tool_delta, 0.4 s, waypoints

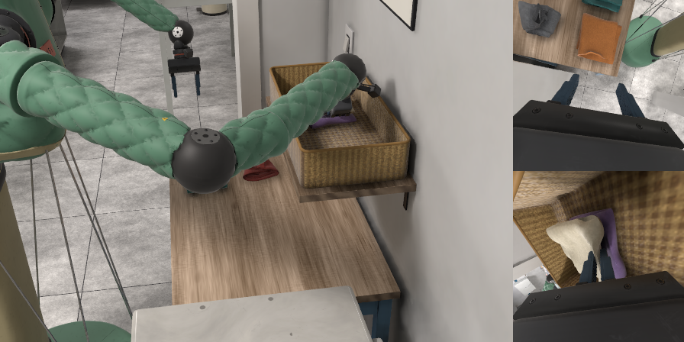R 173 730 1512, -9 75 65, 10 66 -75, 9. L -274 911 2045, 6 91 -42, -99 0 -14, 68. Base. Camera 1871, -2 52 86, 100 3 0

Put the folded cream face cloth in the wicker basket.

R500502502501500500497 L500500500 B500500500
